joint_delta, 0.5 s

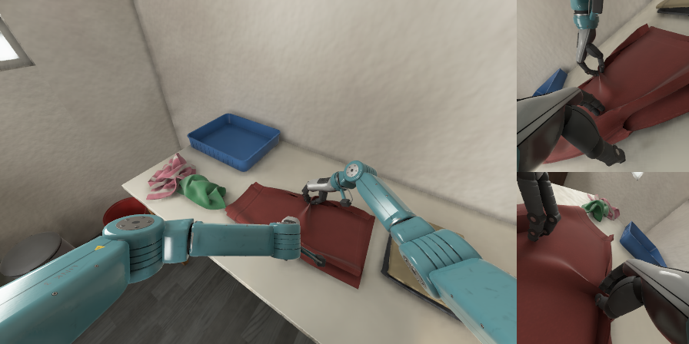R joints 53 17 -29 46 62 -62 -55, 614 -208 17, 0 0 -100, 60 80 0, 1, tips 17 46 119, 20 60 123, 4 63 123. L joints 63 1 -95 84 21 -73 80, 447 -96 25, 0 0 -100, -97 26 0, 78, tips 15 0 124, 21 -93 126, 4 -94 125. Torso joints 338. Base. Head 0 42. Camera 141 0 600, 74 0 -67, 0 -100 0

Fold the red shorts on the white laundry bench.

R501499500495500501498499t504523487i500479492m500489497 L490498496485490514500501t499500500i500500500m500499500 B500500500
